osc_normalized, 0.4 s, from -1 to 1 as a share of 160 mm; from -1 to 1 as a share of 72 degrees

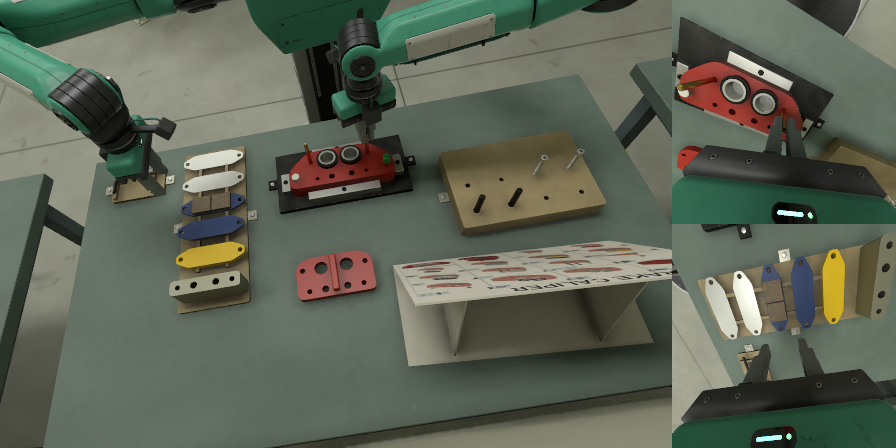R 409 -418 954, 0 0 -100, 99 -12 0, 41. L 403 2 906, 1 0 -100, -14 99 0, 7. Base. Camera 918 -126 1541, -46 2 -89, 25 96 -11

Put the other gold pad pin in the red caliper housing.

[0.000, 0.000, 0.000, 0.000, 0.000, 0.000, 0.25, -0.003, -0.001, -0.011, 0.003, -0.001, 0.000, 0.68, 0.000, 0.000, 0.000]
